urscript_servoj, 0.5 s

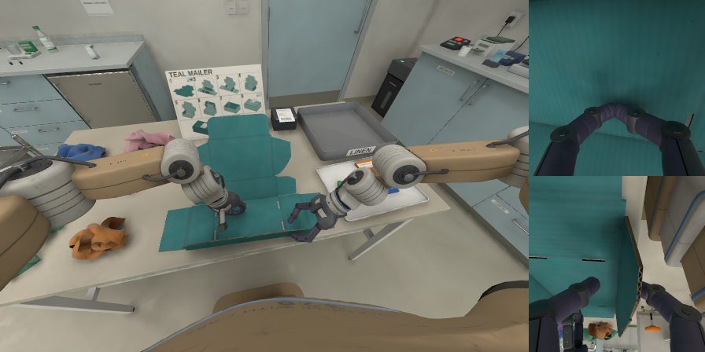R joints 80 53 -105 125 -39 -6 -26, 296 -139 52, 3 59 -81, -100 4 -1, 30, tips 0 -26 146, 0 20 145. L joints 76 9 -92 88 -69 -22 73, 399 29 17, 17 -23 -96, 3 97 -23, 0, tips 0 4 143, 0 -5 146. Torso joints 495. Base. Head -10 50. Camera 97 -15 560, 63 -11 -77, -17 -99 0
servoj([1.3910, 0.9224, -1.8392, 2.1754, -0.6728, -0.1123, -0.4597]) # right
rq_move(195) # right
set_thumb([0.000, -0.026, 0.146]) # right
set_index([0.000, 0.020, 0.145]) # right
servoj([1.3286, 0.1507, -1.5984, 1.5317, -1.2095, -0.3781, 1.2774]) # left
rq_move(255) # left
set_thumb([0.000, 0.004, 0.143]) # left
set_index([0.000, -0.005, 0.146]) # left
set_torso([0.495])
set_base([0.000, 0.000, 0.0000])
set_head([-0.1730, 0.8744])

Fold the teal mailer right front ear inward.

servoj([1.4523, 0.9373, -1.8350, 2.0432, -0.7073, 0.0573, -0.5104]) # right
rq_move(194) # right
set_thumb([0.000, -0.022, 0.146]) # right
set_index([0.000, 0.025, 0.147]) # right
servoj([1.3181, 0.1507, -1.6086, 1.5252, -1.2004, -0.3824, 1.2650]) # left
rq_move(254) # left
set_thumb([0.000, -0.010, 0.135]) # left
set_index([0.000, 0.025, 0.127]) # left
set_torso([0.496])
set_base([0.000, 0.000, -0.0002])
